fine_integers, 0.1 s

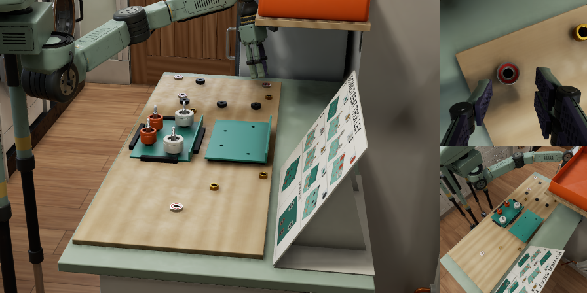R 795 369 61, 22 -23 -95, -49 -87 9, 44. Base. Camera 617 -1782 796, 2 91 -42, 100 -2 2
79545,36900,6080,28541,-7232,4131,4369,0,0,0

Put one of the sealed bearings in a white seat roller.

80211,36741,5515,28675,-7143,4137,4370,-7,-3,0
